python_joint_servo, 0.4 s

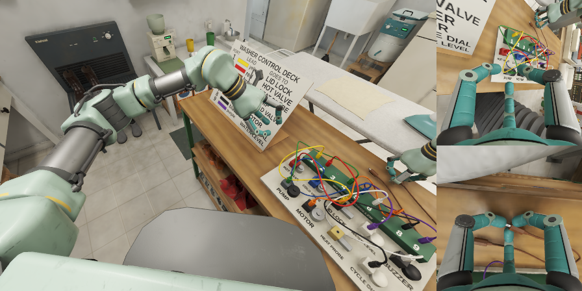R joints 56 60 -55 54 -137 101 -56, 490 -598 820, 0 0 -100, -97 -26 0, 12, tips 0 -14 131, 13 6 132, -12 6 132. L joints 77 20 -70 96 -109 74 -39, 500 -103 1029, 0 -71 -71, 0 -71 71, 34, tips 0 25 147, 22 -12 146, -22 -12 146. Torso joints 375. Base. Camera 102 6 1404, 62 8 -78, 12 -99 0
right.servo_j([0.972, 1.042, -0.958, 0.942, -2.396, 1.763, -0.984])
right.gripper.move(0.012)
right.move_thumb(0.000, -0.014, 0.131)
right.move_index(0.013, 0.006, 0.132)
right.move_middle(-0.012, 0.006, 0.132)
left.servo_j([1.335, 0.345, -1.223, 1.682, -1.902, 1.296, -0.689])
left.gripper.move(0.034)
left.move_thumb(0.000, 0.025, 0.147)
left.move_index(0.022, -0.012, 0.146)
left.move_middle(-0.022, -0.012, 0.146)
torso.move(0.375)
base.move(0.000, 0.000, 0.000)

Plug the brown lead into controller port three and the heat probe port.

right.servo_j([1.047, 1.099, -0.935, 1.088, -2.429, 1.960, -0.849])
right.gripper.move(0.000)
right.move_thumb(0.000, -0.011, 0.130)
right.move_index(0.006, 0.004, 0.128)
right.move_middle(-0.006, 0.004, 0.128)
left.servo_j([1.335, 0.346, -1.223, 1.683, -1.902, 1.295, -0.688])
left.move_middle(-0.022, -0.013, 0.146)
